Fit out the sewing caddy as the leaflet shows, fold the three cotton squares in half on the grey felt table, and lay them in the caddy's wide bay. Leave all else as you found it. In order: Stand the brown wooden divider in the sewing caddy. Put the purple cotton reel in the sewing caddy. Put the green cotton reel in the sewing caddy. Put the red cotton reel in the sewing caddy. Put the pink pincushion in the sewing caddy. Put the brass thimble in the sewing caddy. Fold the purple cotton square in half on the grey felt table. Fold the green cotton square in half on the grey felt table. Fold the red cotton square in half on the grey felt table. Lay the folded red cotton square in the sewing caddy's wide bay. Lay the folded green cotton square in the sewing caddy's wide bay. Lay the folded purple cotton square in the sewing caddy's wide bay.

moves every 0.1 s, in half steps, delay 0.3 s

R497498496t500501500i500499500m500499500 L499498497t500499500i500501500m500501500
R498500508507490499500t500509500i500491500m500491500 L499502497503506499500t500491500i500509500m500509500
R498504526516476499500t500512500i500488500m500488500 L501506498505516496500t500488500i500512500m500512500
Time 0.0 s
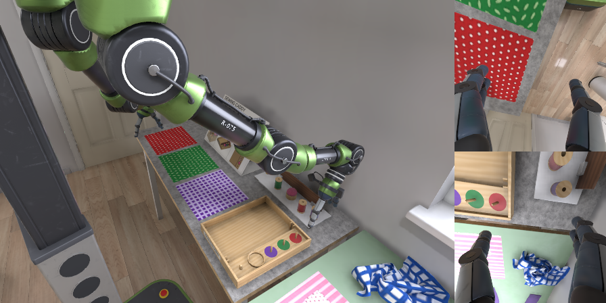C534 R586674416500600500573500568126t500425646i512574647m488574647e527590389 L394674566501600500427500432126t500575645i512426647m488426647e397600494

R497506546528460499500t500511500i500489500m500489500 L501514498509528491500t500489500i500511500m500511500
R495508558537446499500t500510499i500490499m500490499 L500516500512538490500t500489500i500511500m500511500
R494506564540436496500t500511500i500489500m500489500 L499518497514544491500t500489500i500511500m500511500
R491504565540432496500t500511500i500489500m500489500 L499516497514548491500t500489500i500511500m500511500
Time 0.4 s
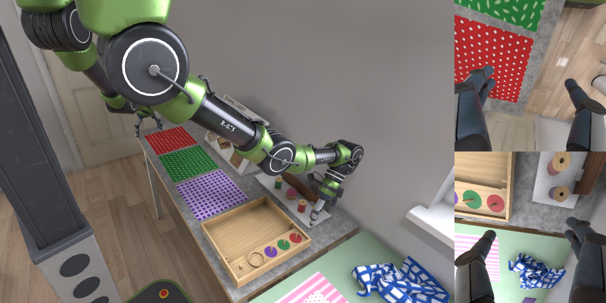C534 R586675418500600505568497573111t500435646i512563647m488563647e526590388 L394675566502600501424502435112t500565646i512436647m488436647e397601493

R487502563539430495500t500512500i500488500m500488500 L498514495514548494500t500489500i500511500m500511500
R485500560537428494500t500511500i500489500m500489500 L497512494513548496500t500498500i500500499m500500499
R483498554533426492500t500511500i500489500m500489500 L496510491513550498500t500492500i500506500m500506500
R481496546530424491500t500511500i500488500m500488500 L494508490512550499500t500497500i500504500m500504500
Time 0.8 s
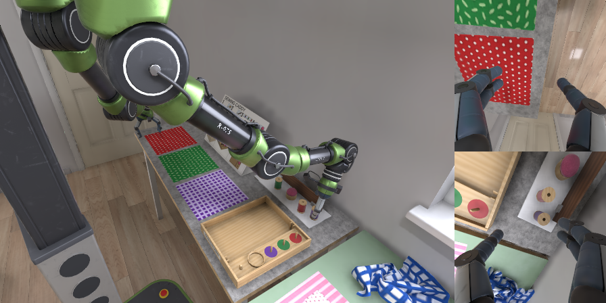C534 R585676429496597525540479589086t500448646i512551647m488551647e523593389 L394678566508599506411510456086t500552646i512449647m488449647e396605487

R481494542528424490500t500512500i500488500m500488500 L492504489512550504500t500496499i500505500m500505500
R481494537524424488500t500512500i500488500m500488500 L492502489511550506500t500494499i500505500m500505500
R479496532521424486500t500512500i500488500m500488500 L491498486512550508500t500484498i500512499m500512499
R482494527519422485500t500503500i500499500m500499500 L489496486512550508500t500495500i500504500m500504500
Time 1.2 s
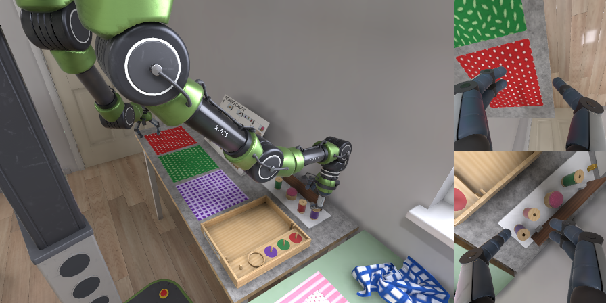C534 R583676439486591539501461592059t500461646i512537647m488537647e520596389 L394680566512599510403514482074t500546646i512455647m488455647e395610479

R482496522515422483500t500509497i500493498m500493498 L488492485511548510500t500504500i500498500m500498500
R485496517514422482500t500505500i500495500m500495500 L486490484510548512500t500509501
R486496513511422479500t500508498i500493499m500493499 L486488484510548516500
R488496510508422477500t500516495i500487497m500487497 L484486483511548517500
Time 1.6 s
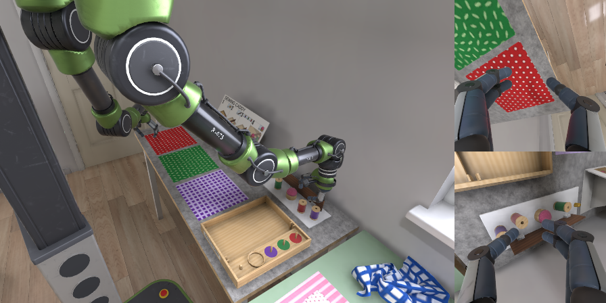C534 R579675444475588541460452579038t500472646i512527647m488527647e516599388 L392680564511599513401510511057t500536645i512462646m488462646e394614470

R492496507504424475500t500503500i500498500m500498500 L484482483510548519500
R497494505503424472500t500508498i500493498m500493498 L482478482510546521500
R501494503500426470500t500492503i500505502m500505502 L481474481510546523500
R506494501498426470500 L481472481509546525500
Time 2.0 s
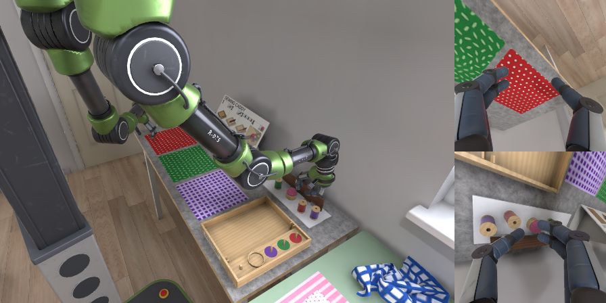C534 R577675447469589533426455551014t500485642i512517645m488517645e512601388 L390678562507599516407501537069t500544646i512458646m488458646e393617462

R512492499495426466500 L480468483510544528500
R517490498493428465500 L480466483510544528500
R521486499491428461500 L478462482511542531500
R524484501489430460500 L478460482510542532500
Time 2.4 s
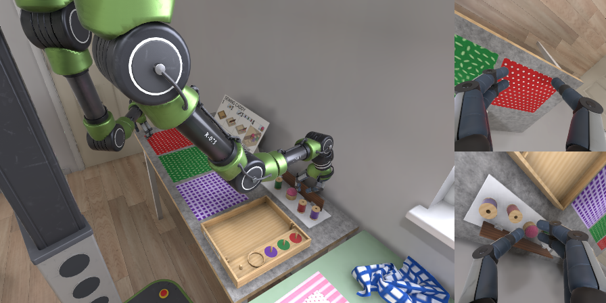C534 R578674447472594520406469516022t500480645i512520646m488520646e509604387 L387674559499598520420487559069t500544646i512457646m488457646e392619453

R524482501488436462500 L480458483511538531500
R525482499489446465500 L483462485509532527500
R519486498491462473500 L486472488507524522500
R510492498495478484500
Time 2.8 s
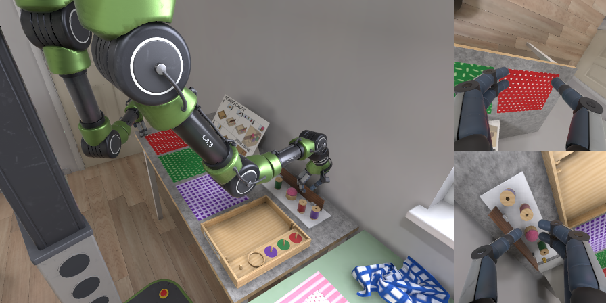C534 R581672447486599506403488478025t500479645i512521647m488521647e505606386 L383669557488596527440471575069t500544646i512457646m488457646e392620444

hold
L499496497
L499498497
hold
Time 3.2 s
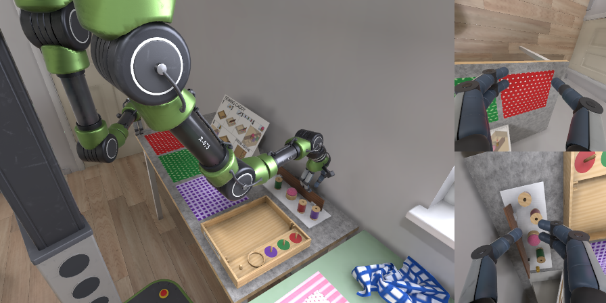C534 R585670447500600500409500459025t500479645i512521647m488521647e502608385 L381664556481593532453463580069t500544646i512457646m488457646e391620438

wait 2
R497498496 L497498496
hold
R497498496
L499498497
hold
L499498497
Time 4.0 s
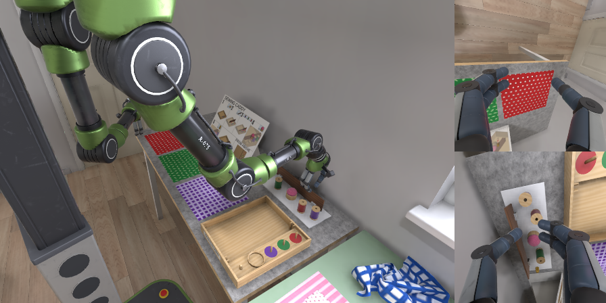C534 R585670447500600500409500458025t500479645i512521647m488521647e502608385 L381664555481593532454462580069t500544646i512457646m488457646e391620437

hold
B501501499
B507507495
B518518489
B529529482
B536535478
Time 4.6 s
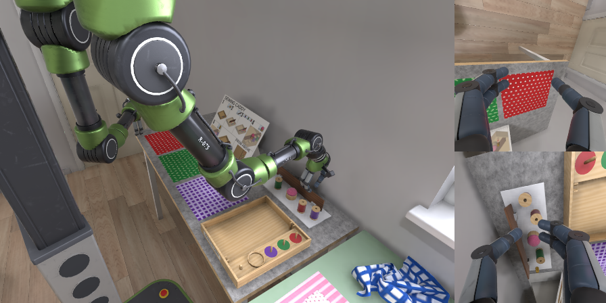C534 R585670447500600500409500458025t500479645i512521647m488521647e502608385 L381664556481593533454462580069t500544646i512457646m488457646e391620437

B536535478
B531530482
B520520487
hold
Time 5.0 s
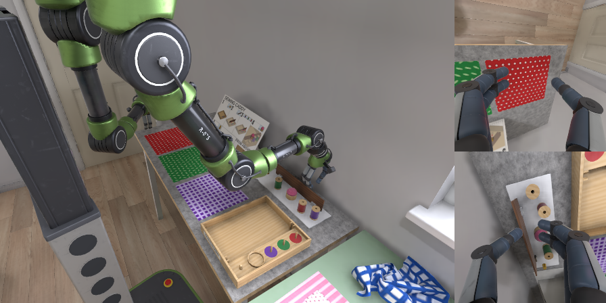C534 R589670455500600500407500463025t500479645i512521647m488521647e503608396 L391664574483593534458462583069t500544646i512457646m488457646e394620453

hold
hold
hold
hold
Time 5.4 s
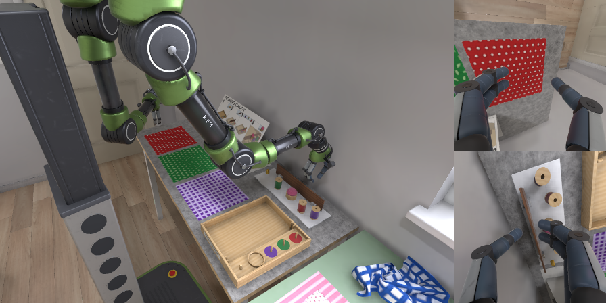C534 R592671461500600499406500466025t500479645i512521647m488521647e503609404 L398665586484593533461463584069t500544646i512457646m488457646e397620466

hold
hold
hold
hold
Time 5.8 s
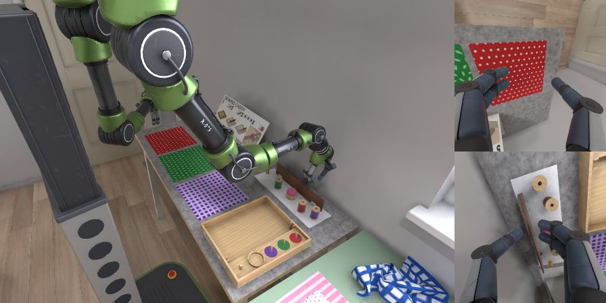C534 R591670458500600500406500466025t500479645i512521647m488521647e504608404 L398664584484593534461462584069t500544646i512457646m488457646e398620466

hold
hold
hold
hold
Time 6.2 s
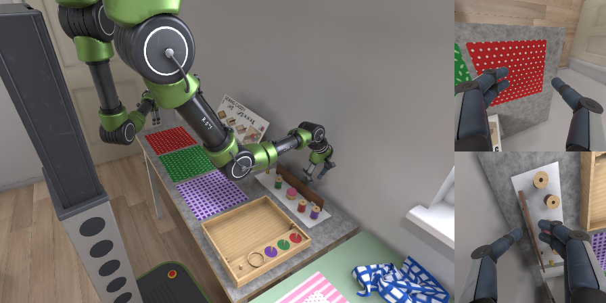C534 R591670459500600500406500466025t500479645i512521647m488521647e503608404 L398664585484593534461463584069t500544646i512457646m488457646e397620466

hold
R498504499 L498504499
R497518496e502518501 L497518496e500518500
R497536496e502536501 L497536496e500536500
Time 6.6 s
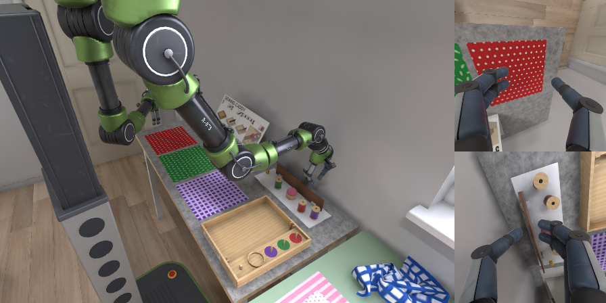C534 R592670459500600500406500466025t500479645i512521647m488521647e503608404 L398664585484593534461462584069t500544646i512457646m488457646e397620466

R499550497e502550501 L499550497e500552500
R499550497e502556501 L500550500e501556503
R500540500e502546501 L500540500e501546503
hold
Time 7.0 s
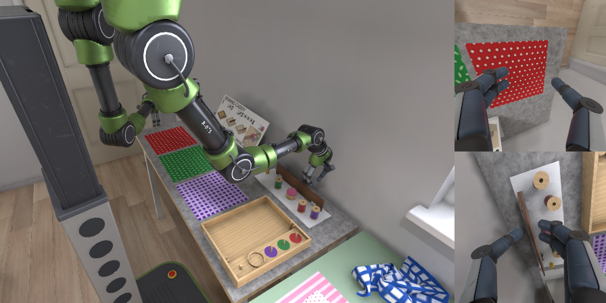C534 R591674459500600500406500466025t500479645i512521647m488521647e503610404 L398668585484593534461462584069t500544646i512457646m488457646e397622466

hold
L497502496
hold
hold
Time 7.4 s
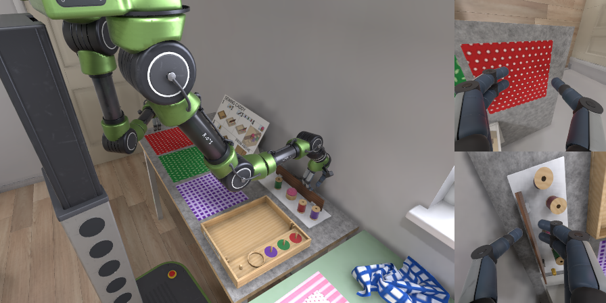C534 R592680459500600500406500466025t500479645i512521647m488521647e503618404 L398674585484593534461462584069t500544646i512457646m488457646e398630466

R499500497
hold
R492502512500498500500
R484504530500494500500
R471506557500488500500
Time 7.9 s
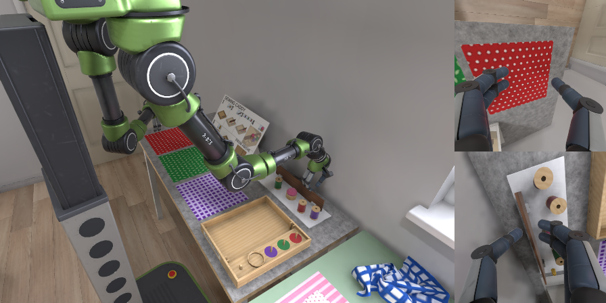C534 R591680459500600500406500466025t500479645i512521647m488521647e503618404 L398674585484593534461462584069t500544646i512457646m488457646e397630466

R461508579500484500500
R453512595500480500500
R451512599500480500500
R455518587502482501500
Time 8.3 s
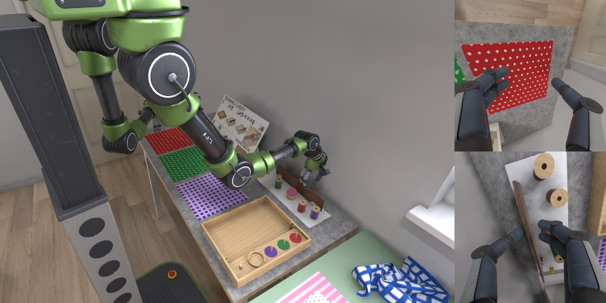C534 R589681465500600500407500462025t500479645i512521647m488521647e503618406 L398674585484593534461462584069t500544646i512457646m488457646e397630466

R465522567502486501500
R478532543502490501500
R489538521
R495542506
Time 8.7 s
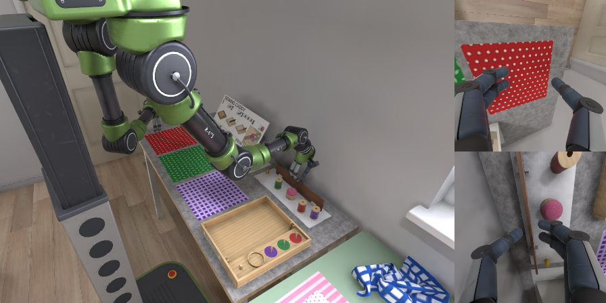C534 R582684480500600500412500453025t500479645i512521647m488521647e503615413 L398674585484593534461462584069t500544646i512457646m488457646e397630466

R497542501
R498532499
hold
hold
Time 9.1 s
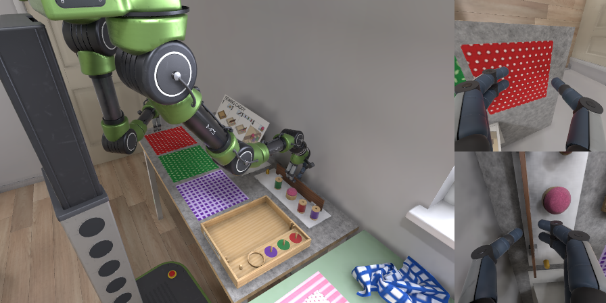C534 R580690484499600500413499450025t500479645i512521647m488521647e504613416 L398674585484593534461462584069t500544646i512457646m488457646e397630466

Rt500501500i500498500m500498500
Rt500504500i500495500m500495500
hold
Rt500504500i500495500m500495500
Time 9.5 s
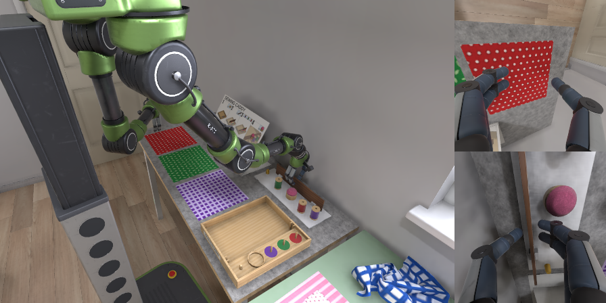C534 R580693484499600500413500450025t500479645i512521647m488521647e505612417 L398674585484593534461462584069t500544646i512457646m488457646e397630466

Rt500504500i500495500m500495500
Rt500504500i500495500m500495500
Rt500504501i500495500m500495500
Rt500504501i500495500m500495500
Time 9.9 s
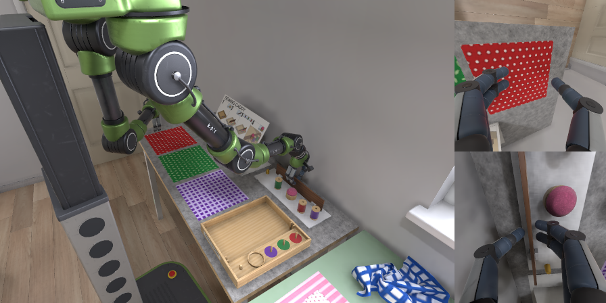C534 R580693484499600500413500450016t500483645i512516647m488516647e505612417 L398674585484593534461462584069t500544646i512457646m488457646e397630466

Rt500505500i500495500m500495500
Rt500506500i500495500m500495500
Rt500502499i500498499m500498499
Rt500510495i500493496m500493496
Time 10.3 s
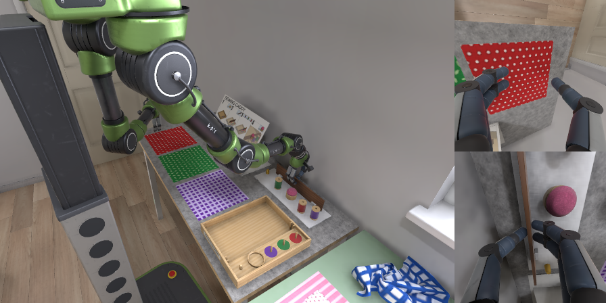C534 R580693484499600500413500450005t500488646i512510647m488510647e505612417 L398674585484593534461462584069t500544646i512457646m488457646e397630466

Rt500517490i500487493m500487493
Rt500521488i500484492m500484492
hold
R499486497t500518490i500484492
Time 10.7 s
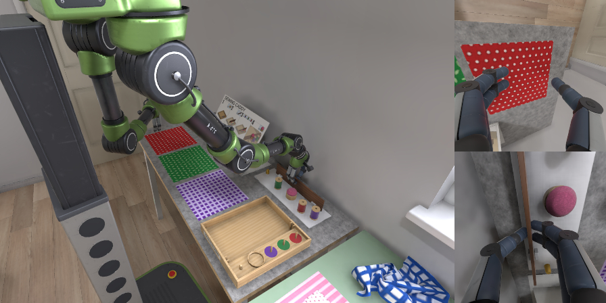C534 R580693484499600500413500450001t500490645i512509646m488508646e505612417 L398674585484593534461462584069t500544646i512457646m488457646e397630466

R499470497m500484492
R499452497
R499440497
R501428498
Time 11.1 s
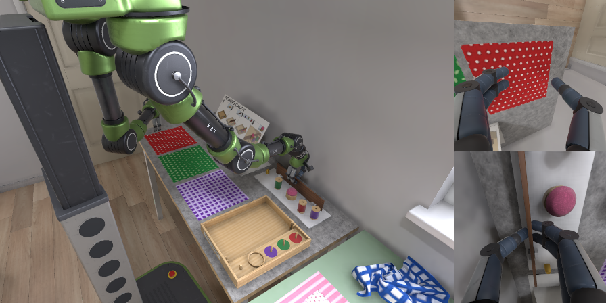C534 R580693484499600500413499450000t500491644i512508646m488508646e505612417 L398674585484593534461462584069t500544646i512457646m488457646e397630466

R499418497
R499420497
R499430497
R498452499
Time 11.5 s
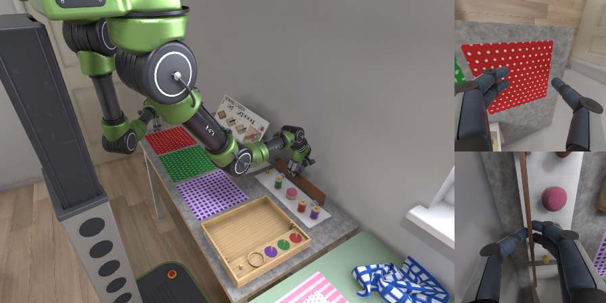C534 R580683484500600500413500450000t500491644i512508646m488508646e503614415 L398674585484593534461462584069t500544646i512457646m488457646e397630466

R498472499500500500500
hold
hold
hold
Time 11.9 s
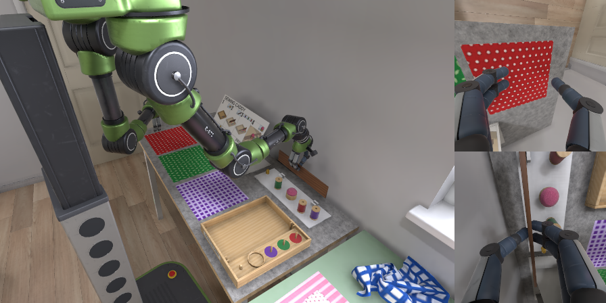C534 R580673484500600500413500450000t500491644i512508646m488508646e503615414 L398674585484593534461462584069t500544646i512457646m488457646e397630466

R485482485500502500500
R469466473500506500500
R453460447500518500500
R445466424500532500500
R444478408500544500500
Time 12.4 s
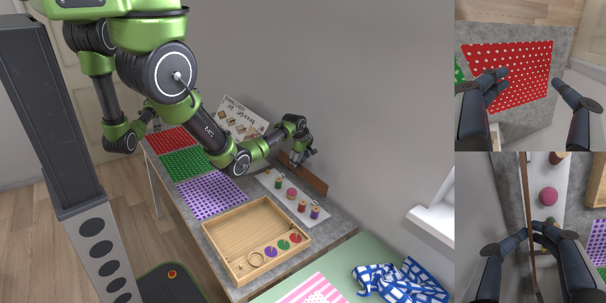C534 R579672484500600500413500450000t500491644i512508646m488508646e502615414 L398674585484593534461462584069t500544646i512457646m488457646e397630466

R447486403500548500500
R450492402499552502500
R451494403497552501500
R452498405497552501500
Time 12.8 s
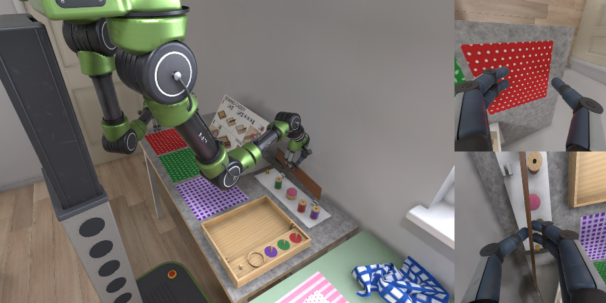C534 R572667474500600501407500463000t500491644i512508646m488508646e494621407 L398674585484593534461463584069t500544646i512457646m488457646e397630466

R452500405498552499500
R452502405500552500500
R454502406500552500500
R455504409499552502500
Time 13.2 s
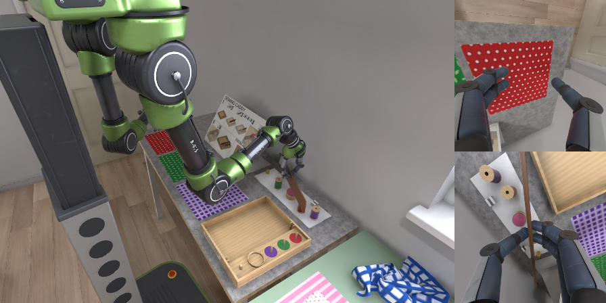C534 R564665459500600501401500490000t500491644i512508646m488508646e485626398 L398674585484593534461462584069t500544646i512457646m488457646e397630466

R456506412497552501500
R455508413497552501500t500518492i500483492
R455508413497552501500
R457510414499552502500
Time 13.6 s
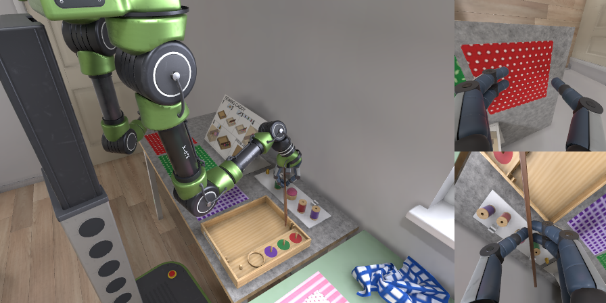C534 R556666444500600501402500518000t500491644i512508646m488508646e477629389 L398674585484593534461462584069t500544646i512457646m488457646e397630466

R458510415500552500500
R459512418500550500500
R458514420500550500500
R460516421499550502500
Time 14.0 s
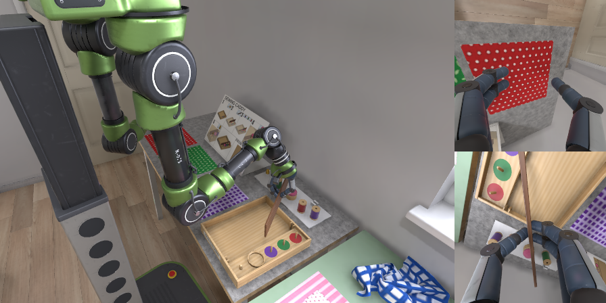C534 R549667431500600500411500546000t500491645i512508646m488508646e470630383 L398674585484593534461462584069t500544646i512457646m488457646e398630466

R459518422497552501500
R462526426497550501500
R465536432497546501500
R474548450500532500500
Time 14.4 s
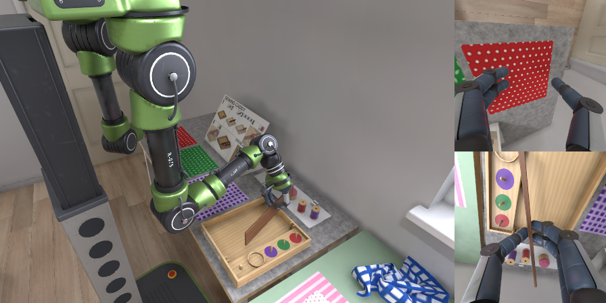C534 R543670418500600501427499568000t500491645i512508646m488508646e463630377 L398674585484593534461462584069t500544646i512457646m488457646e398630466

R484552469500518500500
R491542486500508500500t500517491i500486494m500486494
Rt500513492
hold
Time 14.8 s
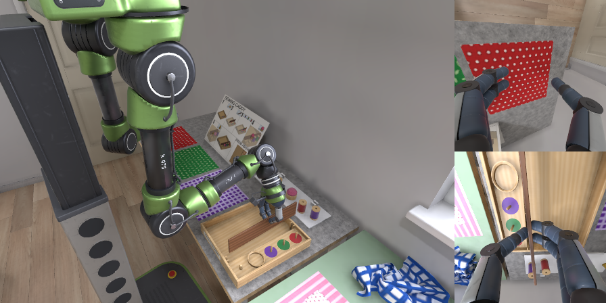C534 R537675407500600500447500585000t500493644i512506645m488506645e458630373 L398674585484593534461462584069t500544646i512457646m488457646e398630466

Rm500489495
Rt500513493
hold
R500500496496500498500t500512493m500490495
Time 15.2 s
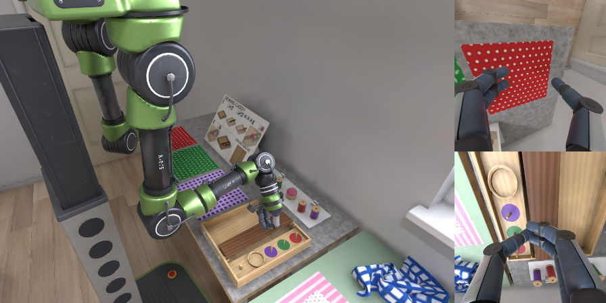C534 R536680406500600500450500587000t500498642i512502644m488502644e456630372 L398674585484593534461462584069t500544646i512457646m488457646e398630466

R505500482482502495500t500503497i500498498m500499498
R510500467465502489500t500489502i500512502m500512502
R516498456449502480500t500480503i500518502m500519502
R521496455441500474500t500481503i500519503m500519503
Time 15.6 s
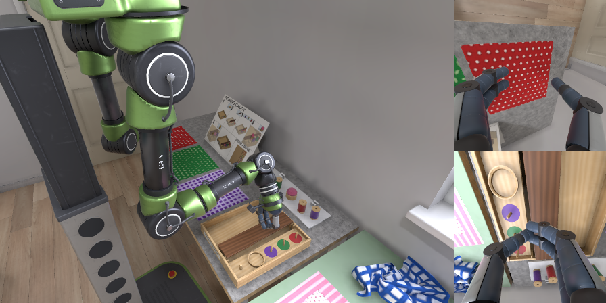C534 R536680406500600499450501587000t500497642i512502644m488502644e456630372 L398674585484593534461462584069t500544646i512457646m488457646e398630466

R525494461440496469500
R529492470440492464500m500505501
R532494481442486463500i500502500
R534494491444480460500
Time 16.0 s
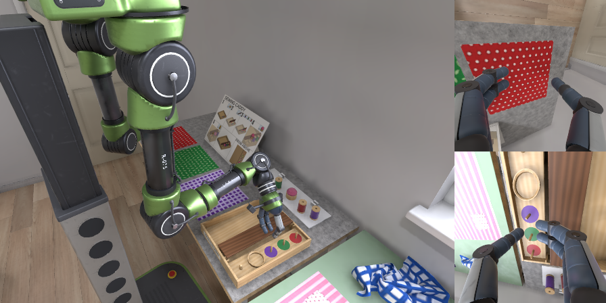C534 R539680399510596473452529583023t500479645i512519646m488520646e459630373 L398674585484593534461462584069t500544646i512457646m488457646e398630466

R532496503447474459500
R528498512450474458500
R516498513456478459500
R506498510462484465500
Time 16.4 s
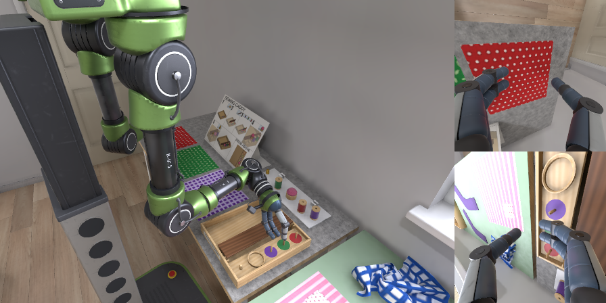C534 R545679395531578446456562565029t500476645i512522647m488522647e462630374 L398674585484593534461462584069t500544646i512457646m488457646e398630466

R498498504476492476500
R497498501489496487500
hold
hold
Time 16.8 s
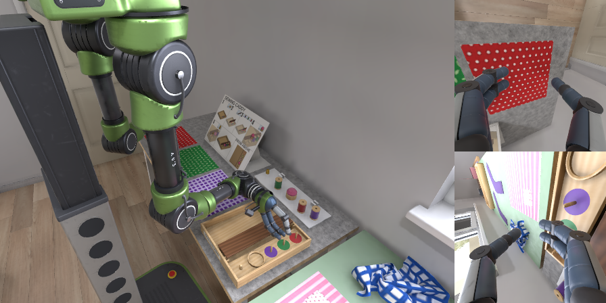C534 R548678397552554434465584542029t500476645i512522647m488522647e464630377 L398674585484593534461462584069t500544646i512457646m488457646e398630466

hold
R499500497500500500500 B500501499
B501508497
B502521492
B504535486
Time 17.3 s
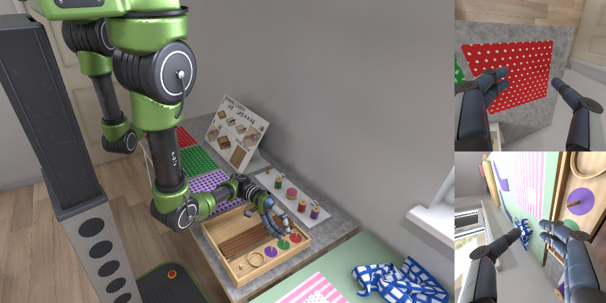C534 R548678397555550433468586539029t500476645i512522647m488522647e465630377 L398674585484593534461462584069t500544646i512457646m488457646e398630466

B506546481
R493494510 B508553478
B508558477
B508558477
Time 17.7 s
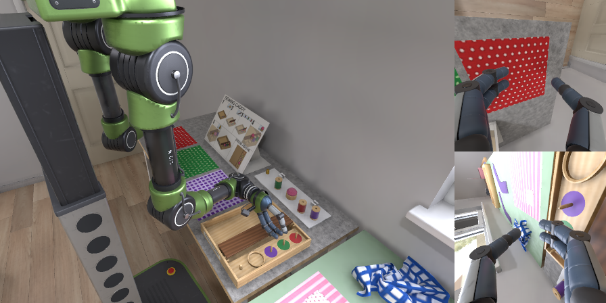C534 R544678399553551432469586540029t500476645i512522647m488522647e460630383 L398673590484592535463462585069t500544646i512457646m488457646e395630473

B507554478
B506546481
B505536485
B503524490
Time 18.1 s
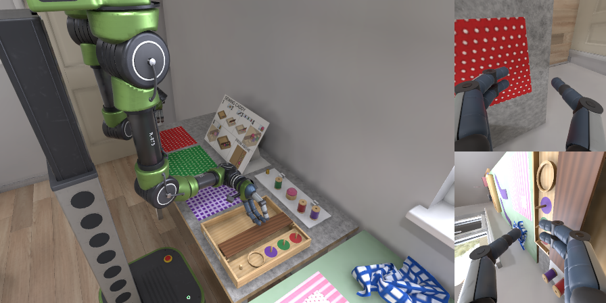C534 R531678414549550429472587541029t500476645i512522647m488522647e446630401 L398674614487593535468463587069t500544646i512457646m488457646e387630495

B501511495
hold
hold
hold
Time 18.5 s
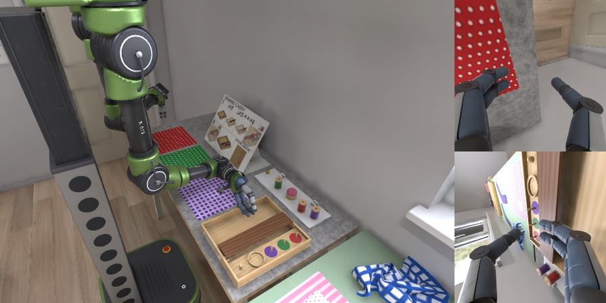C534 R523677422546550426474587542029t500476645i512522647m488522647e438630414 L399675629489593535473463589069t500544646i512457646m488457646e383630510

hold
hold
hold
hold
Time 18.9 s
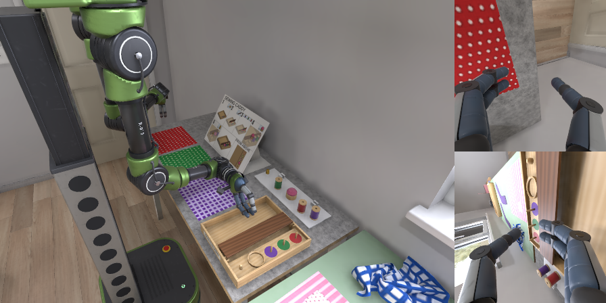C534 R523678421545550426474586543029t500476645i512522647m488522647e437630414 L400674628489593536473462589069t500544646i512457646m488457646e383630511

hold
hold
R500520496
R501542494
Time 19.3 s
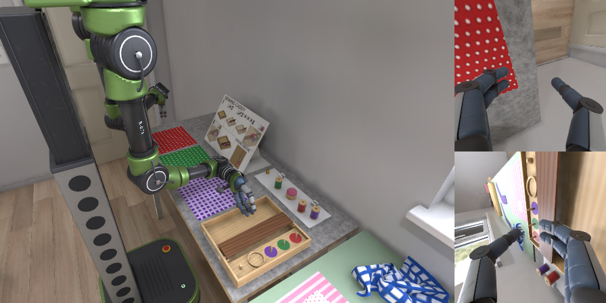C534 R522678422545550426474587543029t500476645i512522647m488522647e437630414 L399674629489593536473463589069t500544646i512457646m488457646e383630511

R503562495
R504572493
R503576490
R505572487
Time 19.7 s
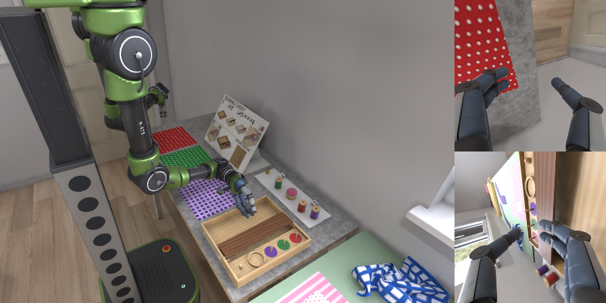C534 R523680422545550426474587543029t500476645i512522647m488522647e438630415 L399674628489593536473462589069t500544646i512457646m488457646e383630511

R507554481
R513534475
R516516470
R516506470
